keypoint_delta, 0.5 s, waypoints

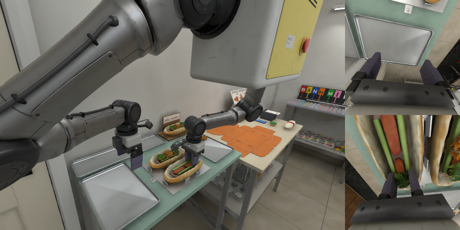R 109 459 633, 0 100 0, -67 0 75, 29. L -140 352 484, 1 100 0, 67 0 -75, 94. Camera 514, 1 35 94, 100 -4 0

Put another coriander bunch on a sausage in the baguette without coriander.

R500500499510500491490499513 L500500501500500499500500499
